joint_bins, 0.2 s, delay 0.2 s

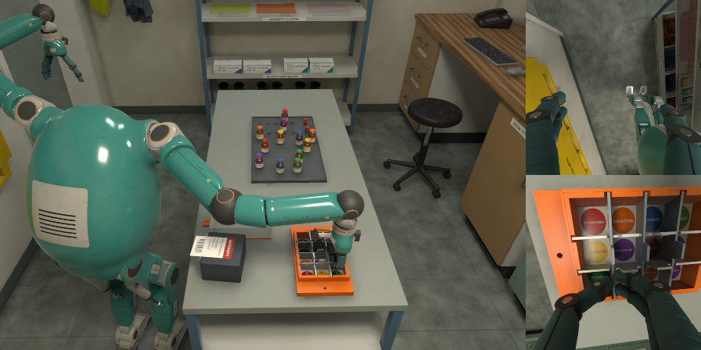R joints -48 53 78 59 84 -98 -90, -104 -780 890, 8 3 -100, 96 25 8, 0, tips 0 -7 145, 12 8 146, -12 8 146. L joints 159 102 -105 111 -60 107 -48, 376 355 1126, 0 0 -100, 0 -100 0, 126, tips 0 75 145, 12 -74 147, -12 -74 147. Torso joints 415. Base. Camera -884 -760 1772, 77 19 -61, 24 -97 0

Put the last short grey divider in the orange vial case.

128 128 128 128 128 128 128 0 128 119 132 128 136 131 128 136 131 128 128 128 128 128 128 128 255 128 128 128 128 128 128 128 128 128 128 128 128 128
